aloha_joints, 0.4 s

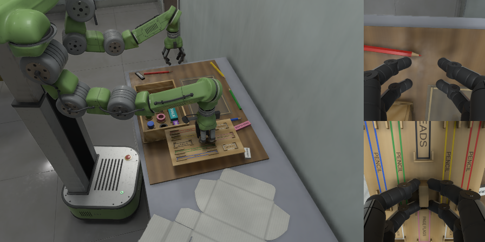R joints 1 16 58 36 125 142 19, 601 -209 107, 1 -1 -100, -26 97 -1, 8, tips 19 -12 146, 18 11 146, -18 10 146, -18 -12 146. L joints 20 -23 85 50 121 147 -64, 455 333 91, 0 0 -100, 96 27 0, 36, tips 19 26 146, 18 -26 146, -18 -26 146, -18 26 146. Torso joints 675. Base. Camera 527 -892 964, -2 67 -74, 100 2 0
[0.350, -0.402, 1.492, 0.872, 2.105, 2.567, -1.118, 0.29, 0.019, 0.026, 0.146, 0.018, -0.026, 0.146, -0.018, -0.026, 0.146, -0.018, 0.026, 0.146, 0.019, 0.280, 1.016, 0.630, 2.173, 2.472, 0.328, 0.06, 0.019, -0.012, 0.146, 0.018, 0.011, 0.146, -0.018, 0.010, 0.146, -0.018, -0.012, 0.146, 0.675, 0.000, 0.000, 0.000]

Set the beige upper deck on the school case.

[0.350, -0.394, 1.456, 0.902, 2.102, 2.571, -1.122, 0.29, 0.019, 0.025, 0.146, 0.018, -0.026, 0.147, -0.018, -0.026, 0.146, -0.018, 0.026, 0.146, -0.072, 0.170, 1.256, 0.578, 2.014, 2.668, 0.472, 0.00, 0.019, 0.005, 0.138, 0.018, -0.014, 0.133, -0.018, -0.015, 0.133, -0.018, 0.012, 0.134, 0.679, 0.000, 0.000, 0.000]
